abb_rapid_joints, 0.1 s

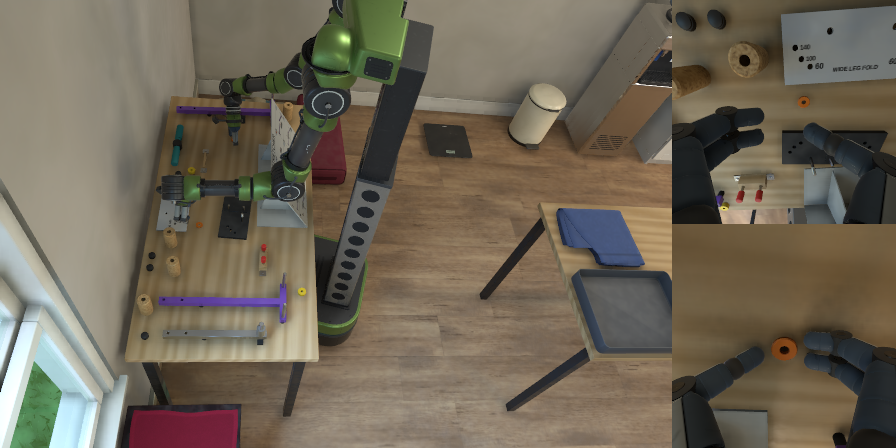R joints 10 17 43 32 -86 47, 474 -230 801, 0 0 -100, 40 -92 0, 37, tips 0 -27 130, 12 26 131, -12 26 131. L joints 17 5 84 40 -97 81, 483 270 937, 0 0 -100, 10 -99 0, 36, tips 0 27 129, 12 -26 131, -12 -26 130. Torso joints 831. Base. Camera -19 1259 2446, 0 -59 -81, -97 -19 15
T_ROB_R: MoveAbsJ [9.9,17.3,43.3,32.4,-85.9,46.6], vmax, fine, tool0;
T_ROB_R: g_MoveTo 36.6;
T_ROB_R: Set_thumb [0.0,-27.3,129.6];
T_ROB_R: Set_index [11.5,26.4,130.6];
T_ROB_R: Set_middle [-11.5,26.4,130.6];
T_ROB_L: MoveAbsJ [17.0,4.9,84.3,39.6,-96.5,80.9], vmax, fine, tool0;
T_ROB_L: g_MoveTo 36.4;
T_ROB_L: Set_thumb [0.0,27.2,129.4];
T_ROB_L: Set_index [11.5,-26.4,130.6];
T_ROB_L: Set_middle [-11.5,-26.1,130.4];
Set_torso [831.5];
Set_base [0.0,0.0,0.0];

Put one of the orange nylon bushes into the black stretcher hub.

T_ROB_R: MoveAbsJ [9.9,17.3,43.1,32.4,-85.8,46.6], vmax, fine, tool0;
T_ROB_R: g_MoveTo 30.3;
T_ROB_R: Set_thumb [0.0,-22.3,129.5];
T_ROB_R: Set_index [11.5,21.4,130.6];
T_ROB_R: Set_middle [-11.5,21.4,130.6];
T_ROB_L: g_MoveTo 36.9;
T_ROB_L: Set_thumb [0.0,27.4,129.4];
T_ROB_L: Set_index [11.5,-26.5,130.4];
T_ROB_L: Set_middle [-11.5,-26.7,130.7];
Set_base [0.0,-0.1,0.0];
